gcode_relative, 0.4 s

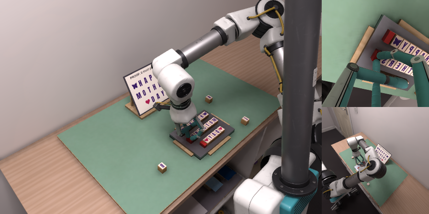R 430 -79 50, 0 -26 -97, -1 -97 26, 36, tips 0 53 154, 8 6 199, -7 7 199. Base. Camera 17 447 780, 54 -52 -66, -69 -72 0

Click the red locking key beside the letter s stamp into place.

G91 G1 X-0.1 Y0.2 Z-5.5 A0.0 B0.0 C0.0 S35.2
M100 (middle) 0.0 0.6 0.2
